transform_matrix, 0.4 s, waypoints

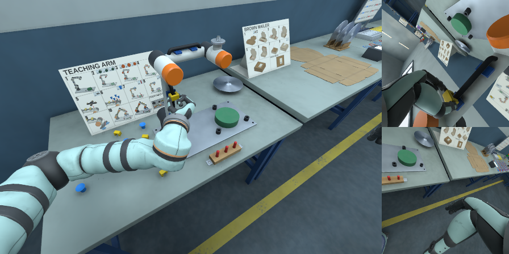R 337 -348 327, -28 19 -94, 78 -53 -34, 81, tips 13 -10 103, 18 89 104, 3 90 105. L 566 49 271, 86 51 3, -51 86 3, 11, tips 13 -24 104, 13 -57 105, 5 -37 53. Base. Head 0 36. Camera 172 -1 553, 69 0 -72, 0 -100 0
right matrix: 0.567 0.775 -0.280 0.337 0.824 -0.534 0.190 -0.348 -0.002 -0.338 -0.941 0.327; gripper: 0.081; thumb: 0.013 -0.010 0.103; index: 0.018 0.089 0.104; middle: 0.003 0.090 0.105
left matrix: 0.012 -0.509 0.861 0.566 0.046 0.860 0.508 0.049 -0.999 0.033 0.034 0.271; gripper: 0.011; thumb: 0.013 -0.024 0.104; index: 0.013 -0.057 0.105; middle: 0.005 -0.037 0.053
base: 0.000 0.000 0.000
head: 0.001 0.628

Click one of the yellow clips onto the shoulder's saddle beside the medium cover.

right matrix: 0.567 0.775 -0.279 0.336 0.824 -0.534 0.190 -0.349 -0.002 -0.338 -0.941 0.327
left matrix: 0.018 -0.513 0.858 0.581 0.045 0.858 0.511 0.058 -0.999 0.029 0.038 0.271; gripper: 0.000; thumb: 0.018 -0.058 0.087; index: 0.019 -0.023 0.086
